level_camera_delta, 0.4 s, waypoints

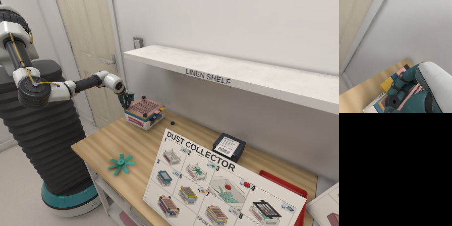R -272 531 885, 0 100 -1, 21 1 98, 16, tips 16 33 123, 23 63 125, 6 64 125, -10 41 57, -22 41 52. Base. Camera 647, -1 55 83, 100 1 0

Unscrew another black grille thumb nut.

R503498501500424501485t499511496i499493498m500495498r500500499l500501499 B500500500
